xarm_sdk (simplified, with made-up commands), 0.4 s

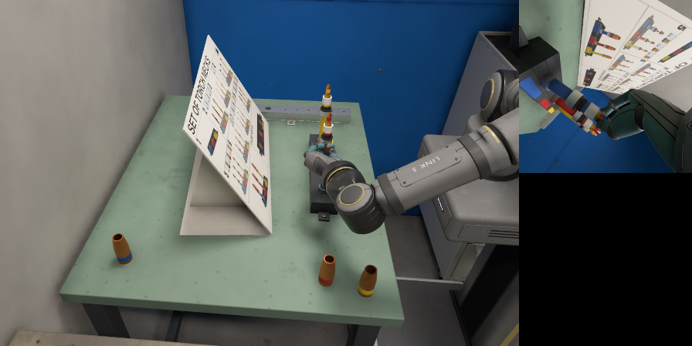R 422 91 147, -36 -92 -17, 93 -37 1, 0, tips 13 38 102, 20 44 104, 4 38 101. Base. Camera 506 747 627, 7 -76 -64, -100 -9 0
arm.set_servo_cartesian([422.1, 90.9, 147.0, 175.8, 80.1, 64.3])
arm.set_gripper_position(0)
arm.move_thumb(13.3, 37.7, 102.3)
arm.move_index(19.6, 43.9, 104.2)
arm.move_middle(4.4, 37.8, 101.4)
base.move(0.0, 0.0, 0.0)

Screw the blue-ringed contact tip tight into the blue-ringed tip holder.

arm.set_servo_cartesian([426.7, 101.0, 145.9, 178.8, 80.0, 62.7])
arm.move_thumb(18.0, 69.2, 80.5)
arm.move_index(15.0, 25.2, 93.8)
arm.move_middle(3.9, 26.8, 93.2)
base.move(0.1, 0.1, 0.0)
